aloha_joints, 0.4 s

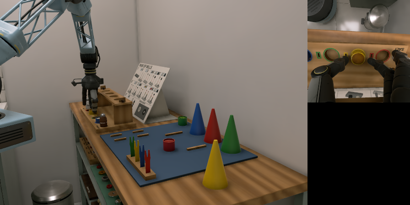R joints 1 47 32 94 -30 46 -15, 738 275 61, 2 4 -100, 51 86 5, 54, tips 0 -41 176, 30 101 173, 0 36 178, -30 100 173. Torso joints 525. Base. Camera -261 -901 411, 78 59 -22, 60 -80 -4
[0.009, 0.825, 0.559, 1.633, -0.526, 0.797, -0.268, 0.35, 0.000, -0.041, 0.176, 0.030, 0.101, 0.173, 0.000, 0.036, 0.178, -0.030, 0.100, 0.173, 0.525, 0.000, 0.000, 0.000]

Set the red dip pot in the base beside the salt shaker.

[0.124, 0.653, 0.609, 1.884, -0.525, 0.718, -0.306, 0.37, 0.000, -0.041, 0.176, 0.030, 0.124, 0.158, 0.000, 0.039, 0.178, -0.030, 0.124, 0.158, 0.525, 0.000, 0.000, 0.000]
